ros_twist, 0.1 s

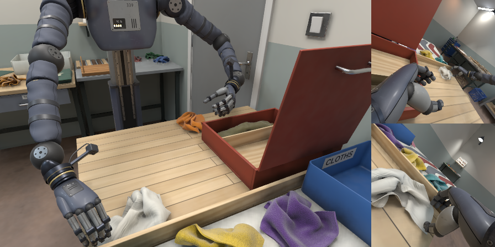R 749 -230 826, 34 15 -93, 84 39 37, 44, tips 15 18 124, 21 76 125, 4 76 125, -12 77 122, -28 79 109. L 461 232 966, 1 -95 -31, -100 -1 0, 51, tips 15 -14 124, 21 -80 125, 4 -80 125, -12 -81 122, -28 -83 109. Base. Camera 1165 -195 1304, -81 37 -46, 41 91 1

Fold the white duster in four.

right_twist: {linear: {x: -0.010, y: 0.005, z: -0.004}, angular: {x: 0.00, y: -0.01, z: 0.08}}
right_gripper: {position: 0.044}
right_thumb: {thumb_x: 0.000, thumb_y: 0.000, thumb_z: 0.000}
right_index: {index_x: 0.000, index_y: 0.000, index_z: 0.000}
right_middle: {middle_x: 0.000, middle_y: 0.000, middle_z: 0.000}
right_ring: {ring_x: 0.000, ring_y: 0.000, ring_z: 0.000}
right_little: {little_x: 0.000, little_y: 0.000, little_z: 0.000}
left_twist: {linear: {x: 0.000, y: 0.000, z: 0.000}, angular: {x: 0.00, y: 0.00, z: 0.00}}
left_gripper: {position: 0.051}
left_thumb: {thumb_x: 0.000, thumb_y: 0.000, thumb_z: 0.000}
left_index: {index_x: 0.000, index_y: 0.000, index_z: 0.000}
left_middle: {middle_x: 0.000, middle_y: 0.000, middle_z: 0.000}
left_ring: {ring_x: 0.000, ring_y: 0.000, ring_z: 0.000}
left_little: {little_x: 0.000, little_y: 0.000, little_z: 0.000}
cmd_vel: {linear: {x: 0.000, y: 0.000}, angular: {z: 0.00}}
